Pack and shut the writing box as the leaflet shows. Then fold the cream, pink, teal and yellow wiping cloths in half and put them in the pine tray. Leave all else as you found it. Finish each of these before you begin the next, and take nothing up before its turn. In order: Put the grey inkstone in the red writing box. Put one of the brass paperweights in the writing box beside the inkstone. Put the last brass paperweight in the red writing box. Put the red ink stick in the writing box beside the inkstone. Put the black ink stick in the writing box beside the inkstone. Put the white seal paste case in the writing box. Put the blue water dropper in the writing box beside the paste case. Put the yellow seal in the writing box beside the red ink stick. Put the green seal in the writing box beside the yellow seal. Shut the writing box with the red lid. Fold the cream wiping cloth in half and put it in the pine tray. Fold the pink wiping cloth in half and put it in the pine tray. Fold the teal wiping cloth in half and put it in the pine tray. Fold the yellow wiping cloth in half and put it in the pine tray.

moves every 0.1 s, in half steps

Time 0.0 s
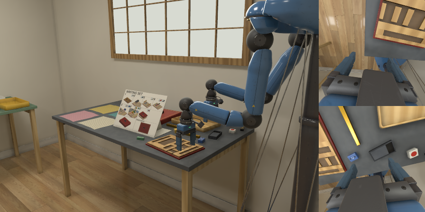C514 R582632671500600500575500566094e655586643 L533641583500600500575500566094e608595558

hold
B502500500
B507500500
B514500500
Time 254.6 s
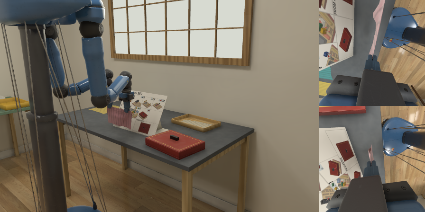C514 R448617673499600500434500425002e423578600 L415617702500600499434499425002e346578667

B499437503
B499437503
B499437503
B498438503
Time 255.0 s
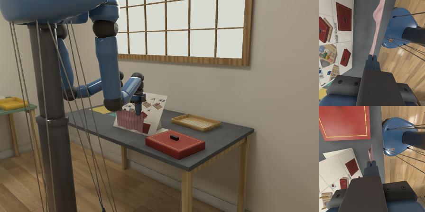C514 R468617655499600500435500424002e444578582 L435617684500600499435500424002e367578648

B498438502
B498438502
B499439503
B499440503
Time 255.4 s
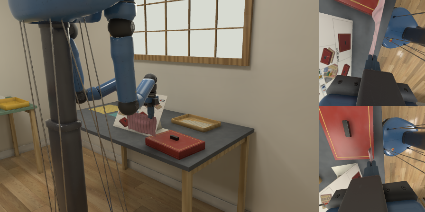C514 R488617637499600500435500424002e464578564 L455617666500600499436500424002e386578629

B499440503
B499441503
B499443503
B498444502
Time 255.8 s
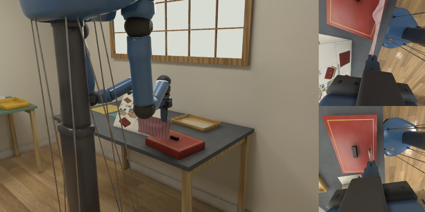C514 R508617621499600500436500423002e484578547 L474617649500600499436499423002e406578612

B498444502
B499445502
B499447503
B499448503
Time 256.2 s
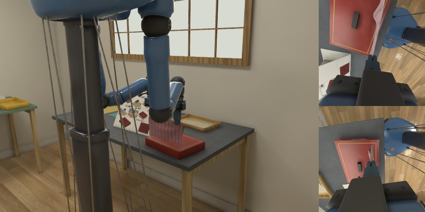C514 R525617605499600500437500423002e502578532 L491617633500600499437500423002e424578596

B499449502
B499451502
B499453502
B499454502
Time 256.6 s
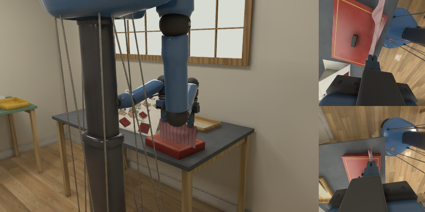C514 R542617592499600500437500422002e519578518 L508617619500600499437499422002e440578581

B499456502
B499458502
B499460502
B499461502
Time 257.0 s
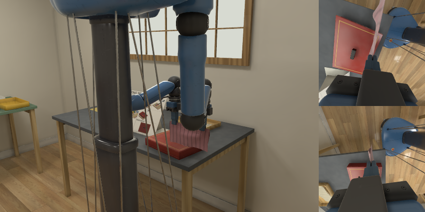C514 R554617581499600500438500422002e534578506 L520617609500600499438500422002e454578569

B499463502
B499465501
B499468501
B499470501
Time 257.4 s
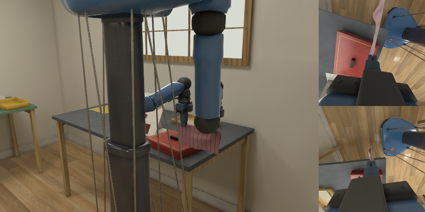C514 R568617570499600500438500422002e546578496 L533617597500600499438500421002e466578559

B500472502
B500474502
B500476501
B499478500
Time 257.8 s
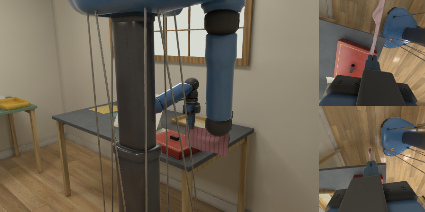C514 R576617563499600500438500421002e555578489 L542617590500600499438500421002e475578551

B499480501
B499483501
B500486501
B500488500
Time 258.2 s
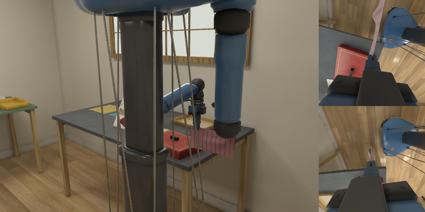C514 R582617559499600500438500421002e561578484 L547617585500600499439500421002e481578546

B500490500
B500492500
B500495501
hold
